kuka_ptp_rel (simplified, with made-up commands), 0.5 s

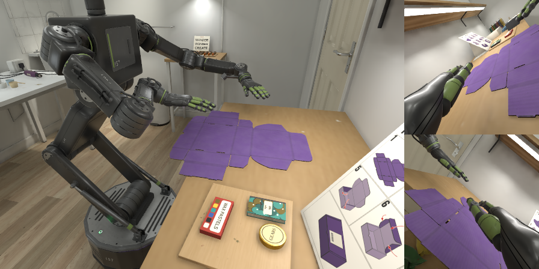R joints 59 20 -105 130 -11 -99 94, 365 23 836, 42 10 -90, 88 22 43, 32, tips 63 98 78, 26 140 100, 4 150 106, -17 138 104, -38 117 92. L joints 45 45 -45 64 123 -53 -79, 587 244 825, 25 -42 -87, -43 76 -49, 30, tips 57 -103 75, 27 -143 97, 4 -153 102, -17 -145 98, -39 -120 89. Torso joints 382. Base. Camera 636 -812 1241, -24 84 -48, 97 26 -1

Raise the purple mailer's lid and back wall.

R: PTP_REL {A1 -2.63, A2 1.18, A3 -4.51, A4 -7.38, A5 -8.00, A6 7.00, A7 4.28}
R: GRIP(30.0)
R: SET_thumb({thumb_x -1.8, thumb_y 0.6, thumb_z -0.2})
R: SET_index({index_x 0.1, index_y 1.6, index_z -1.6})
R: SET_middle({middle_x -0.8, middle_y 3.2, middle_z -4.3})
R: SET_ring({ring_x -0.6, ring_y 1.6, ring_z -1.5})
R: SET_little({little_x 0.1, little_y -2.9, little_z 2.2})
L: PTP_REL {A1 -0.01, A2 -6.64, A3 1.38, A4 -12.81, A5 0.52, A6 -2.94, A7 -8.95}
L: GRIP(29.3)
L: SET_thumb({thumb_x -0.9, thumb_y 0.4, thumb_z -0.1})
